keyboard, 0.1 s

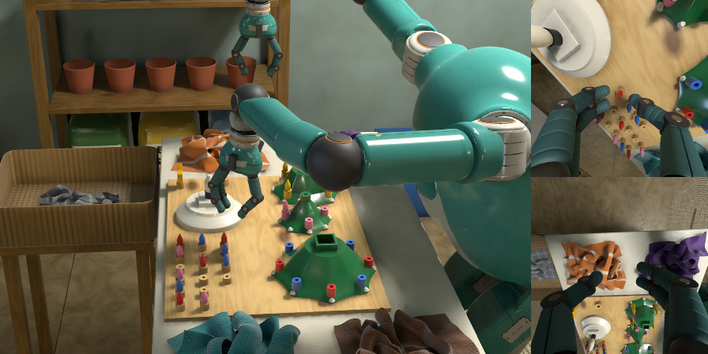R -13 749 1994, 0 100 0, 99 0 10, 47, tips 0 -32 145, 12 32 147, -12 31 147. L -58 857 1488, -15 99 -1, 86 12 -49, 26, tips 0 22 145, 12 -21 147, -12 -21 147. Base. Camera 1714, 0 47 88, 100 -1 0

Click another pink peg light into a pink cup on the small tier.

L> a13 s9 k1 q4
